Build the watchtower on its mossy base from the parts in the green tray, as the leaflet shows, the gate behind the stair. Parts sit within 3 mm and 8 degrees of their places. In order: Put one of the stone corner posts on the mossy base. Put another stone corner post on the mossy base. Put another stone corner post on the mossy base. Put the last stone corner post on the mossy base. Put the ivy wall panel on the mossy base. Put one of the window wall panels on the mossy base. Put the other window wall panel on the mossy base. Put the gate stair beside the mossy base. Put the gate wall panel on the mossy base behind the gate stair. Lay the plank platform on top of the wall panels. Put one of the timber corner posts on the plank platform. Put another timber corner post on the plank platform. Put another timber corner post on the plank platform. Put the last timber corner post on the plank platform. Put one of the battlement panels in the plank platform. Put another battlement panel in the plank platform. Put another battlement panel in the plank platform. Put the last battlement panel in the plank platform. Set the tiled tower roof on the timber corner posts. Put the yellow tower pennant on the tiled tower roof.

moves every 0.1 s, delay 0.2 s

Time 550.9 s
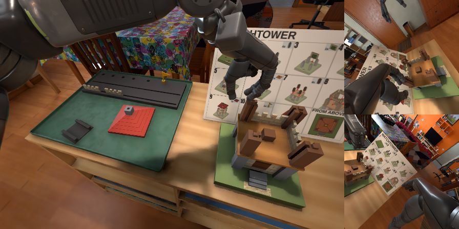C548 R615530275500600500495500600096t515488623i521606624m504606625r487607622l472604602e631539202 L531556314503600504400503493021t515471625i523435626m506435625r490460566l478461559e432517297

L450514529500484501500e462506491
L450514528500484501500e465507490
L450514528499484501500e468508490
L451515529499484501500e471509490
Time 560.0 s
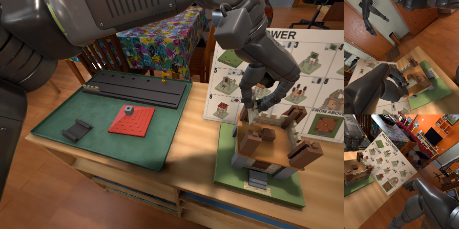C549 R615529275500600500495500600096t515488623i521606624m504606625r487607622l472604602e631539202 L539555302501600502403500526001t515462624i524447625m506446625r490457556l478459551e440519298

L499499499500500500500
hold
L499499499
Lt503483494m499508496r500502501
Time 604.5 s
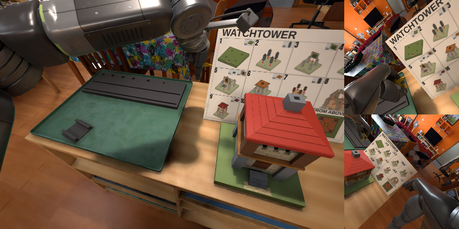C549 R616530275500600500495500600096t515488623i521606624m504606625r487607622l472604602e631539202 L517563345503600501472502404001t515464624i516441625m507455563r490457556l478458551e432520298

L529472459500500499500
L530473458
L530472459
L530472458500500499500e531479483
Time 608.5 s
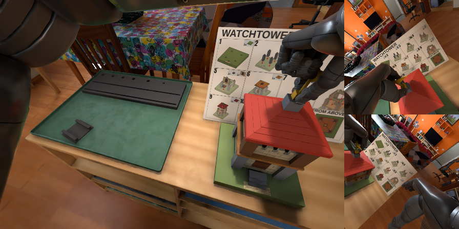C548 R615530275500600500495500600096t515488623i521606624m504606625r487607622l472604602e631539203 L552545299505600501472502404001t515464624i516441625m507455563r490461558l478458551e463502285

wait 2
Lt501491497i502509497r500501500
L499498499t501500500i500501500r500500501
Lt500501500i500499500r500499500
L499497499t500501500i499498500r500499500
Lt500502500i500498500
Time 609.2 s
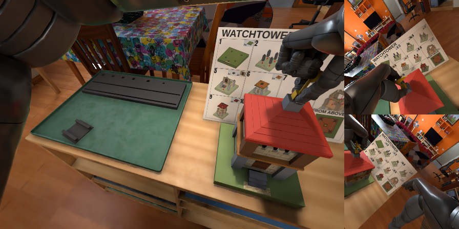C548 R615530275500600500495500600096t515488623i521606624m504606625r487607622l472604602e631539202 L552545299505600501472502404002t515465624i516440625m507455563r490462558l478458551e463502285

L497495499500501500500t500502500i500498500
L489489499500503500500t500509500i500492500m500501504r500500502l500502503
L477482498500507500500t500514500i499487500r500499505
L462478497501511500500t500516500i499485500m500501508l501502506
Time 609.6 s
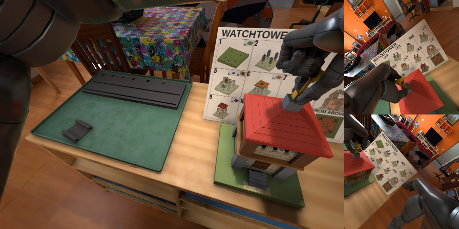C548 R615530275500600500495500600096t515488623i521606624m504606625r487607622l472604602e631539202 L551543299505600500471502404006t515468625i516437626m507455563r490461558l478458551e461502285

L451478496501514500500i500490500m500501507r500500503l500500504
L446479495501516500500m500500506r500500502l501500503
L445481495500517500500r500500502l500500502
L444481495500517501500m499500502r500500502
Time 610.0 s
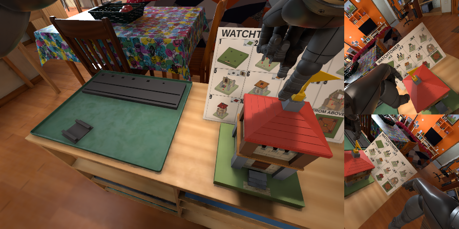C548 R615530275500600500495500600096t515488623i521606624m504606625r487607622l472604602e631539202 L538536298505600501458503409028t515483625i515423626m507457570r490460563l478460556e447501287

L445482495500517501500r500500502l500500502e444514499
L445482495500517501500e448514495
L445482495500517501500
L446483495501517501500l501501501
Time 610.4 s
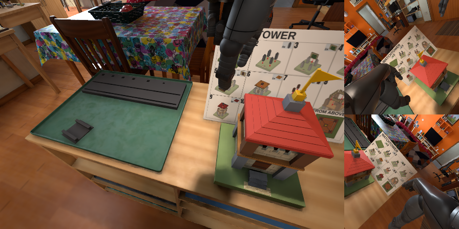C548 R616530275500600500495500600096t515488623i521606624m504606625r487607622l472604602e632539202 L513528296506600501436504424031t515485625i515421626m506457574r490460565l478460558e418507288

L449486495501516500500
L459493496500513500500
L472499498499508501500
L486502499499504501500
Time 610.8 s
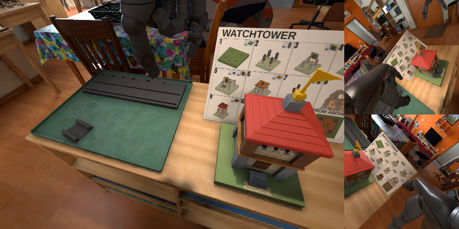C548 R616530275500600500495500600096t515488623i521606624m504606625r487607622l472604602e632539202 L495522294506600501421505438031t515485625i515421626m506457574r490460566l479461560e404514286

L495500499
hold
L499499499500500500500
hold
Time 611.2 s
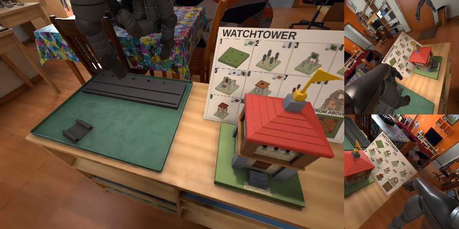C548 R616530275500600500495500600096t515488623i521606624m504606625r487607622l472604602e632539202 L487522294505600500417504445031t515485625i515421626m506457574r490460566l479461560e398518285

hold
hold
hold
hold
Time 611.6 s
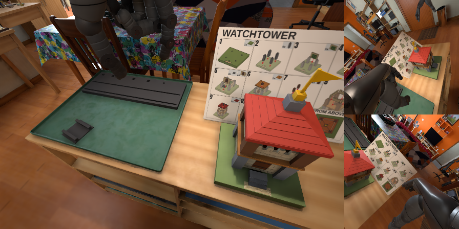C548 R616530275500600500495500600096t515488623i521606624m504606625r487607622l472604602e632539202 L487522294505600500417504445031t515485625i515421626m506457574r490460566l479461560e398518285

hold
hold
hold
hold
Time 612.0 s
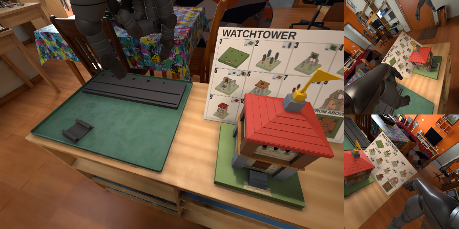C548 R616530275500600500495500600096t515488623i521606624m504606625r487607622l472604602e632539202 L487522294505600500417504445031t515485625i515421626m506457574r490460566l479461560e398518285

done
